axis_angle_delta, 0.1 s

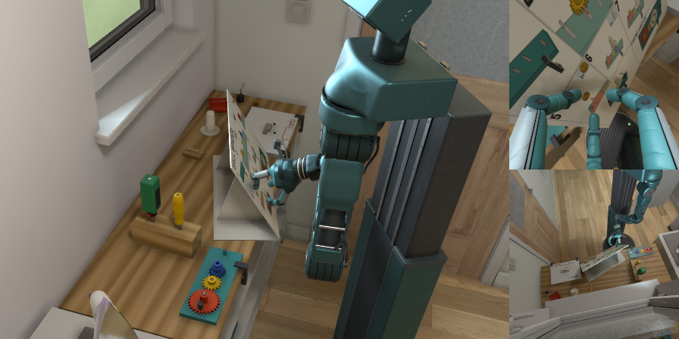R 146 -312 952, 33 -47 -82, -89 13 -44, 44, tips 0 -31 152, 26 15 152, -26 15 153. Base. Camera 506 835 1927, -21 -77 -60, -97 22 6

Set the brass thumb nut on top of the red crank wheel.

position: 1.9 -0.4 -0.2; rotation: 0.00 0.00 -1.00 2.0; gripper: 4.4; thumb: 0.0 -0.1 0.0; index: 0.0 0.0 0.0; middle: 0.0 0.0 0.0
